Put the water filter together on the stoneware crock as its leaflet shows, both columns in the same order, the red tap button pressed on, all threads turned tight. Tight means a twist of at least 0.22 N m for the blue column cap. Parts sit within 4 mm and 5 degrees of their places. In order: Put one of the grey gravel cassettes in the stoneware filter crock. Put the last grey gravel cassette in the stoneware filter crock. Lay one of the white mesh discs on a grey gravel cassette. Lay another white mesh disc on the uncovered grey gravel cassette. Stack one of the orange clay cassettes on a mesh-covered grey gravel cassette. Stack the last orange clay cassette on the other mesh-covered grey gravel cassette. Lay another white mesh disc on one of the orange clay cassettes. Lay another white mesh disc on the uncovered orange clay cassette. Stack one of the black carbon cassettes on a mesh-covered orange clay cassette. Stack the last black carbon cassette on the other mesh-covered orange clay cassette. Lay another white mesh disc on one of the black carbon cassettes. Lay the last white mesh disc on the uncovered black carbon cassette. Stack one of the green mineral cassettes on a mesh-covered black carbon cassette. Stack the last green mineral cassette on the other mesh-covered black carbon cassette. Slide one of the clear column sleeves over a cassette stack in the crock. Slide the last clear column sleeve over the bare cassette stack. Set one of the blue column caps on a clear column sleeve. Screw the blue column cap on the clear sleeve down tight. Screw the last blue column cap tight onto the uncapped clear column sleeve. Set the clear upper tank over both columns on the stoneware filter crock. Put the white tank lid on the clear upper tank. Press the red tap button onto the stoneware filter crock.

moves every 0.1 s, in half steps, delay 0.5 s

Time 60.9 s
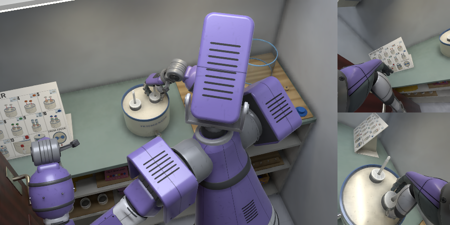C551 R474786511499600501415498553049t515514625i524578626m507578625r490542557e564760479 L395746406501600500561500421096t515512623i521394624m504394625r487393622e425742329

R518448516500496500500r500499505
R538444530500494500500
R560474548500490498500
R576514560500488498500r500500501
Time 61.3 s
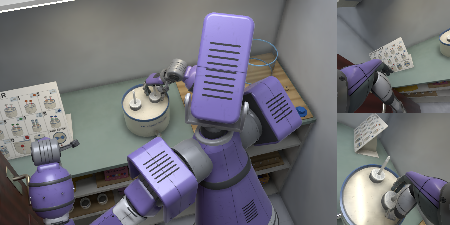C551 R474785511499600501415498553055t514511624i524581626m507582625r490541559e564760479 L395746406501600500561500421096t515512623i521394624m504394625r487393622e425742329

R584536561498486500500
R587538556498486500500
R590538545500486498500
R594540534500486498500
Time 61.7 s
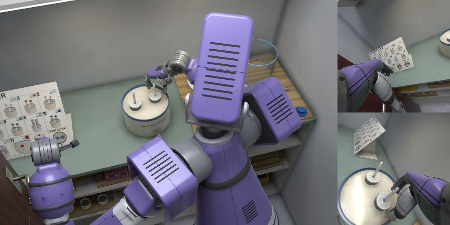C551 R479775516498600501413498550056t514511624i524582626m507582625r490540565e569754483 L395746406501600501561500421096t515512623i521394624m504394625r487393622e425742329

R599542520500486500500
R600542507500488500500
R599542502500488500500
R598546498500488498500
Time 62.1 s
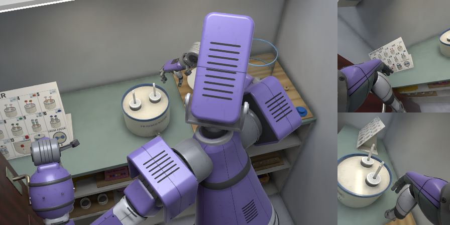C551 R498782528499600500409499541056t514511624i524582626m507582625r490540566e584752482 L395746406501600501561500421096t515512623i521394624m504394625r487393622e425742329

R590556499500490498500
R579564502500492498500
R554554504
R530538505500498500500
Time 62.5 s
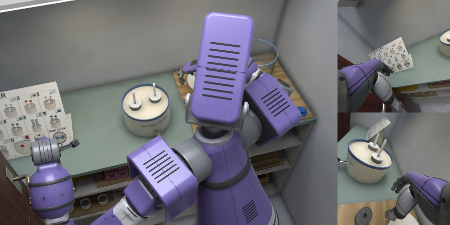C551 R519791532499600500405499531056t514511624i524582626m507582625r490540566e599748476 L395746406501600501561500421096t515512623i521394624m504394625r487393622e425742329

R511520504
R502508500
hold
hold
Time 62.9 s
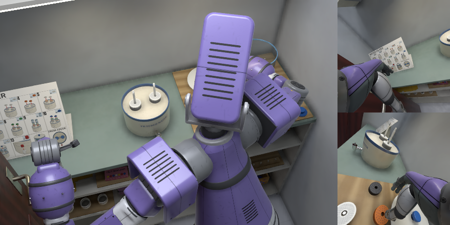C551 R537803532500600500403500525056t514511624i524582626m507582625r490540566e607747471 L395746406501600501561500421096t515512623i521394624m504394625r487393622e425742329

R500510500
R500522500
R500532500
R500536500
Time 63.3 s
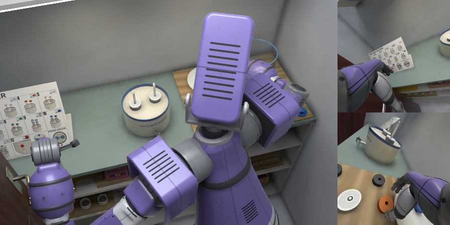C551 R540807533500600500403500524056t514511624i524582626m507582625r490540566e607748471 L395746406501600500561500421096t515512623i521394624m504394625r487393622e425742329

R500534500
R500524500t501503500i500497500m500497500
R500514500t501508500i500492500m500492500
R500506500t500512500i500488500m500488500
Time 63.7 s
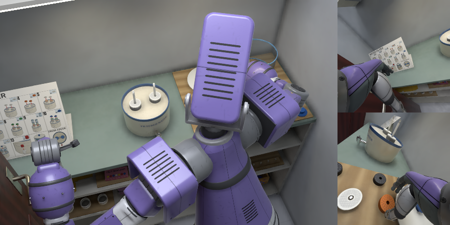C551 R540810532500600500403500524056t514511624i524582626m507582625r490540566e605750470 L395746406501600500561500421096t515512623i521394624m504394625r487393622e425742329

R500502500t500501500i500499500m500499500
Rt500505499i499499499m500499499r500500499
Rt501513498i499497499m499496498r500500497
Rt501518497i499493499m499492498
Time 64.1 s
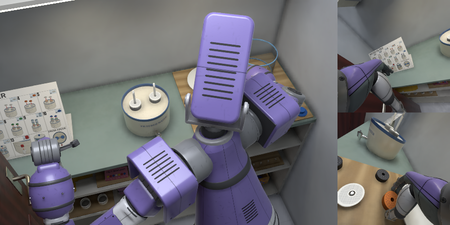C551 R540816532500600500403500524053t515512624i524580626m507581625r490540566e603753470 L395746406501600500561500421096t515512623i521394624m504394625r487393622e425742329

R500498500t501516497i499492499r500500497
R500484500t501517497i499490498m500490498r500500497
R497466497
R483446481r500500497
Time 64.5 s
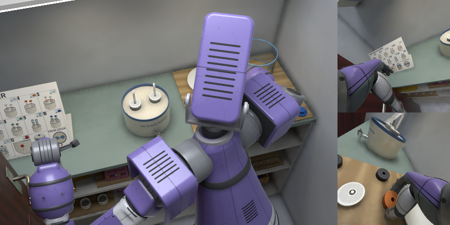C551 R540817532500600500403500524045t515516624i524576625m507577625r490540565e603753470 L395746406501600500561500421096t515512623i521394624m504394625r487393622e425742329

R466432461500502498500r500501497
R452434443
R443440433498502500500
R440444428499502502500t500517497r500501498
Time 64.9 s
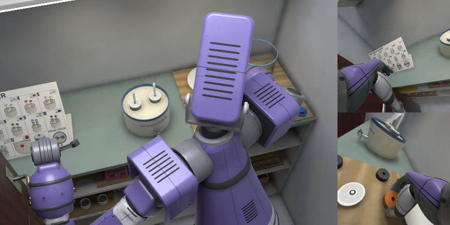C551 R540815532500600500403500524043t515518624i523575625m506576625r490540561e605751470 L395746406501600500561500421096t515512623i521394624m504394625r487393622e425742329

R438444428498504500500
R435446431
R430444438500502500500r500501499
R426442445500502502500
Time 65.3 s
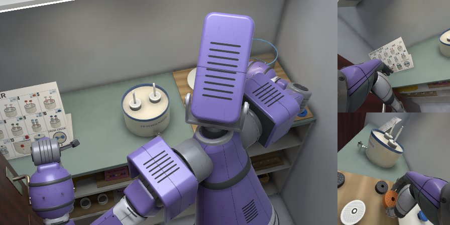C551 R532801523501600501403501525043t515517624i524575625m506576625r490541558e610746470 L395746406501600500561500421096t515512623i521394624m504394625r487393622e425742329

R422440455499504502500
R418440466
R412440475498502500500
R409440486500502500500
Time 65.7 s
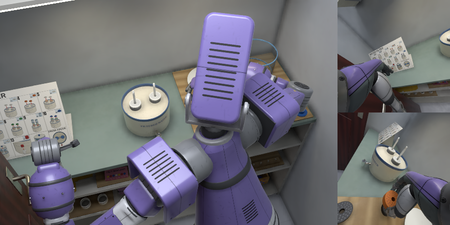C551 R518789508501600500404501527043t515517624i524575625m506576625r490542556e607747472 L395746406501600500561500421096t515512623i521394624m504394625r487393622e425742329

R409442497500502500500
R407442505500504500500
R408446511
R405448514500502502500
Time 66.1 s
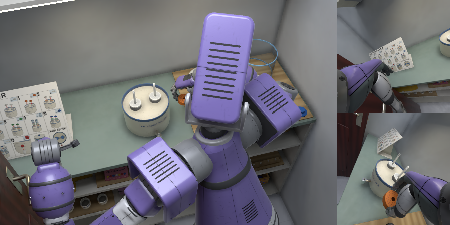C551 R501776499500600500404500530043t515517624i524575625m506576625r490543556e590753478 L395746406501600500561500421096t515512623i521394624m504394625r487393622e425742329

R403454514500502502500
R400474511
R407496507502502501500
R434516501
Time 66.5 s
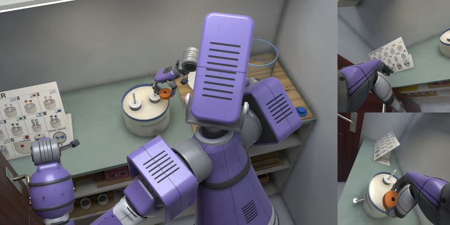C551 R481764499500600500405501532043t515517624i524575625m506576625r490543556e565751486 L395746406501600500561500421096t515512623i521394624m504394625r487393622e425742329

R467524498500502502500
R487518499
hold
R500502500
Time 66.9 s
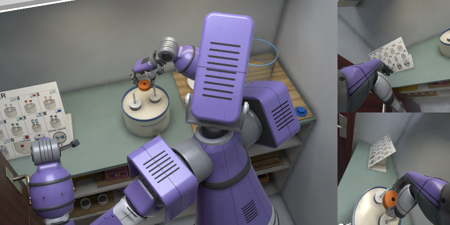C551 R460756501501600499406501533043t515517624i524575625m506576625r490543556e544745487 L395746406501600500561500421096t515512623i521394624m504394625r487393622e425742329

hold
hold
hold
hold
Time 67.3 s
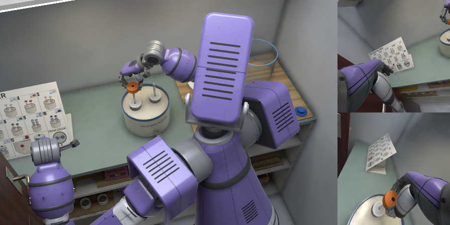C551 R453760501500600500406500534043t515517624i524575625m506576625r490543556e541746486 L395746406501600500561500421096t515512623i521394624m504394625r487393622e425742329

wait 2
R500508500
R500516500502500501500
R500522500
R500524500
R500540500
